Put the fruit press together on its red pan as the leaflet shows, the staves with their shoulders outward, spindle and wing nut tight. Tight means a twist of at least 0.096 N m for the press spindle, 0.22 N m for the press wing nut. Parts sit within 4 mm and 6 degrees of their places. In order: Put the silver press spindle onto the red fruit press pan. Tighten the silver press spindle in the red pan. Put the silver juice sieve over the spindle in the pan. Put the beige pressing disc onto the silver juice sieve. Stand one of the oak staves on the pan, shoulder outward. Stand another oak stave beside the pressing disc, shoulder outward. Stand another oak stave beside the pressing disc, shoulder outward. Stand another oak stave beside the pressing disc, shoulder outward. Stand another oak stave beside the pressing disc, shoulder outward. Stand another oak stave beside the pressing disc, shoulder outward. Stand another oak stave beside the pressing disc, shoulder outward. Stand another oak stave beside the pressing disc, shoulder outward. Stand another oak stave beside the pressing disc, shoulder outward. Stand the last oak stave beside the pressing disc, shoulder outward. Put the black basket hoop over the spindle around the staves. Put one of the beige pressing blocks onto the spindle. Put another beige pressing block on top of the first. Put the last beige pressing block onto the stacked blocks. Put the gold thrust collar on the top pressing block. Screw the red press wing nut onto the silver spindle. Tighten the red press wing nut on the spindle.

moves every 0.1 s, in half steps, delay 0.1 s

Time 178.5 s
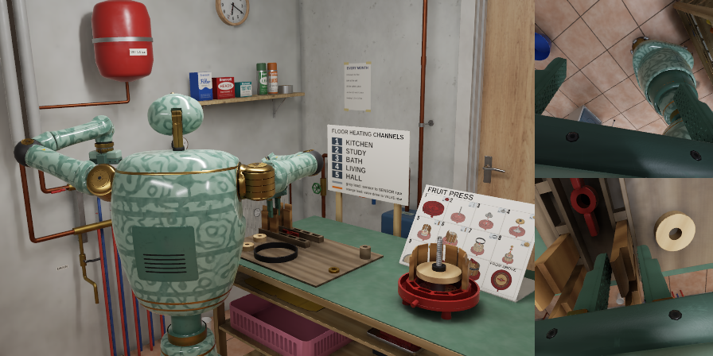C512 R504647762500600500427500432028e538579699 L347601730499600500599501490110e302558675

hold
hold
hold
hold
R500490500
R500472500
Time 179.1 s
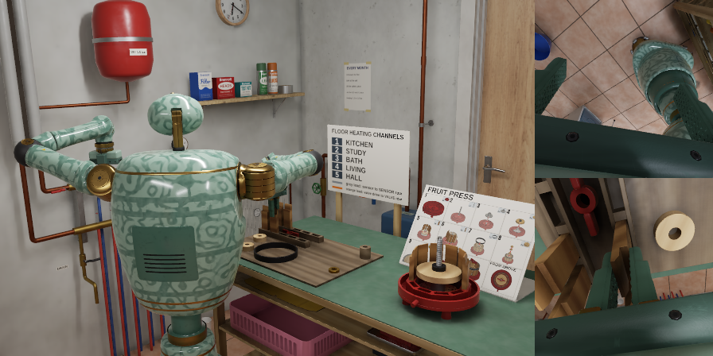C512 R504647762500600499427500432013e538579699 L347601730499600500599501490110e302558675

R507454489
R520442470502502500500
R534444447500506500500
R546458426498510500500
R555474415498512500500
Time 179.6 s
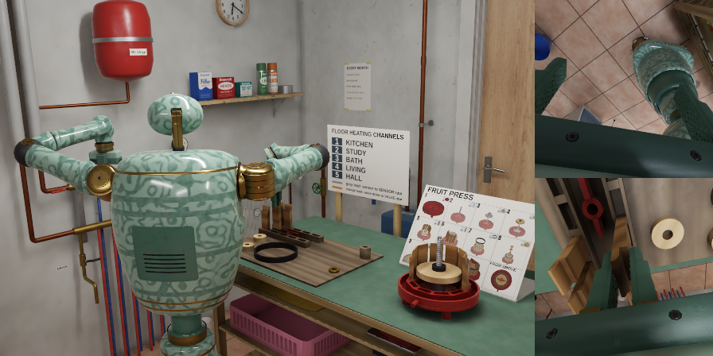C512 R508635756500600501426501433013e544573694 L347601730499600499599501490110e302558675

R559480411498512500500
R557482411498512500500
R557484411498510500500
R559484409498510500500
R559484409498510500500
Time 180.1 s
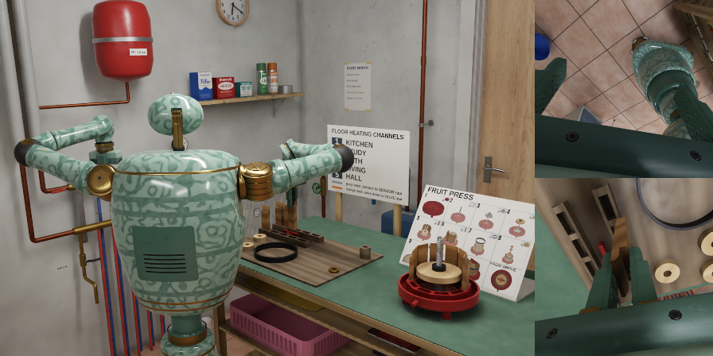C512 R523629732500600501419501442013e562572671 L347601730499600499599501490110e302558675

R557484409498510500500
R557484409498510500500
R559484409496512500500
R557484409496512500500
R557482409498510500500
